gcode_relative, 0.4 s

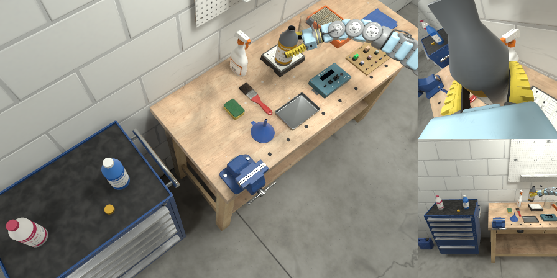R 702 -280 211, 89 19 -41, 21 -98 0, 73. Base. Camera 832 825 1396, 9 -45 -89, -98 -18 -1

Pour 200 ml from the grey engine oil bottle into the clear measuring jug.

G91 G1 X0.0 Y0.0 Z0.0 A0.0 B0.0 C0.0 S63.7
M100 (base) -31.3 -35.6 -1.6
